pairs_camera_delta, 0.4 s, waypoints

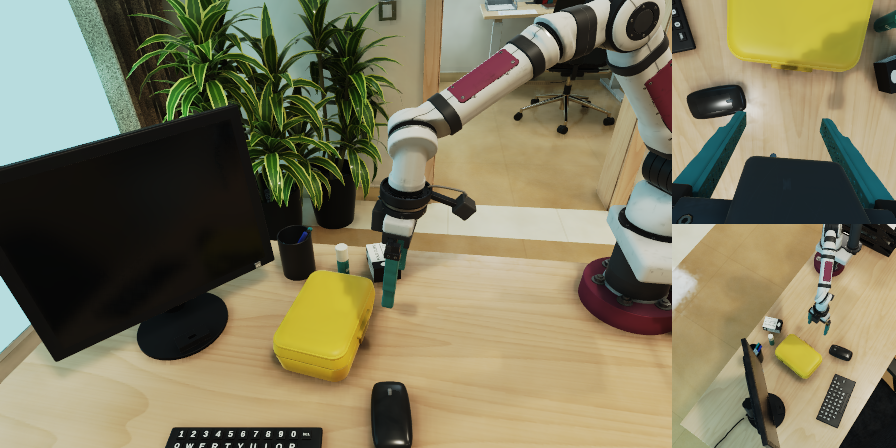R 92 89 674, -1 81 58, 32 -55 77, 80. Camera 1377, -8 -83 -55

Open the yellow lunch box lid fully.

position x=-32 y=+78 z=+80 rotation rx=+0.7 ry=-0.2 rz=+2.8
